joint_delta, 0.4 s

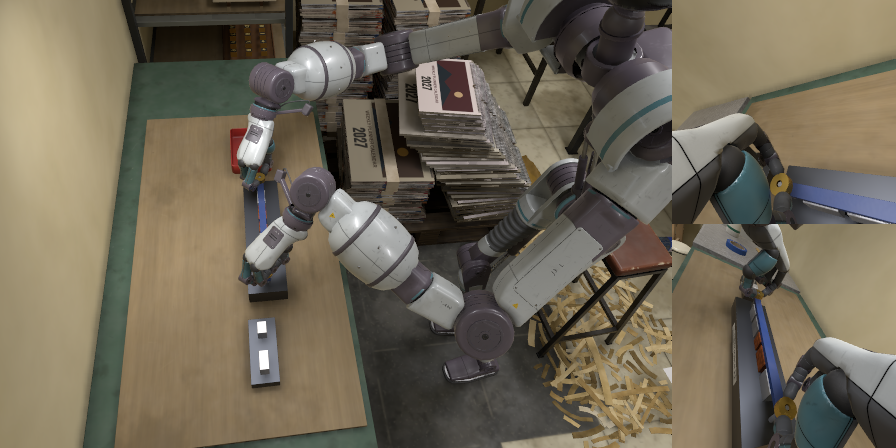R joints 60 35 -42 90 66 -69 -21, 764 -137 85, 2 0 -100, 57 82 1, 11, tips 25 35 134, 27 78 135, 9 55 81. L joints 53 21 -37 98 4 -104 67, 764 151 85, 0 0 -100, -80 -60 0, 11, tips 23 -35 133, 26 -79 135, 8 -54 83. Torso joints 532. Camera 774 794 1126, -14 -59 -80, -99 16 6

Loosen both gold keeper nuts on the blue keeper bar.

R416442577597161413927504t499495501i499505500m500499502 L498595498524720715191505t501505501i499496500m500500501
